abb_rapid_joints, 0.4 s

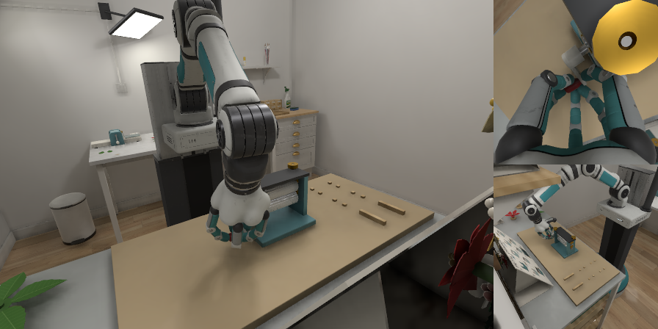R joints 12 52 72 0 78 -13, 613 -116 68, -37 7 -93, 93 5 -37, 11, tips 0 -18 147, 26 -9 146, 6 9 146, -7 9 146, -24 -8 146. Torso joints 706. Base. Camera 1001 -301 373, -82 46 -34, 50 86 -6
MoveAbsJ [11.7,52.2,72.3,-0.1,77.6,-13.4], vmax, fine, tool0;
g_MoveTo 10.8;
Set_thumb [0.0,-17.6,146.8];
Set_index [26.0,-8.8,146.0];
Set_middle [6.3,8.9,146.3];
Set_ring [-7.3,9.2,145.6];
Set_little [-23.5,-7.9,146.1];
Set_torso [706.4];
Set_base [0.0,0.0,0.0];

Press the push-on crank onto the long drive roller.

MoveAbsJ [12.4,52.4,71.9,0.2,77.9,-13.6], vmax, fine, tool0;
g_MoveTo 0.0;
Set_thumb [0.0,-3.0,138.8];
Set_index [8.4,-7.5,138.0];
Set_middle [-0.5,-4.1,138.1];
Set_ring [-3.0,-0.8,139.5];
Set_little [-3.1,-6.8,135.9];
Set_base [0.0,0.4,0.1];
